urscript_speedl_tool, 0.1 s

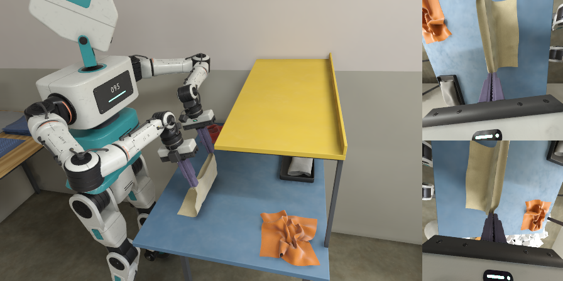R -122 686 844, 27 96 -7, 92 -28 -26, 2. L -63 686 1054, 26 96 -8, -93 27 26, 2. Base. Camera 841, -4 52 85, 100 9 0

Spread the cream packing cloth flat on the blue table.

speedl(in_tool([-0.004, 0.046, 0.085, 0.06, 0.03, 0.01]), a=5) # right
rq_move(255) # right
speedl(in_tool([0.000, -0.048, 0.087, -0.03, 0.01, 0.01]), a=5) # left
rq_move(246) # left
set_base([0.000, 0.000, 0.00])
